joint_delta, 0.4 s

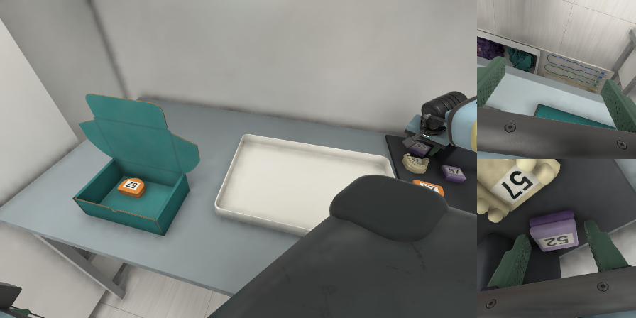R joints 136 103 -127 66 -117 60 -117, 239 -881 891, 1 -49 -87, 100 5 -1, 63. L joints 81 42 -55 132 83 -100 31, 362 133 986, 1 -25 -97, 77 62 -15, 110. Torso joints 449. Base. Head -37 44. Camera 155 -49 1367, 58 -43 -69, -60 -80 0

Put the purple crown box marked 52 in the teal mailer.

R494481465470528467504500 L500500500499500500500500 B500500500 E501500
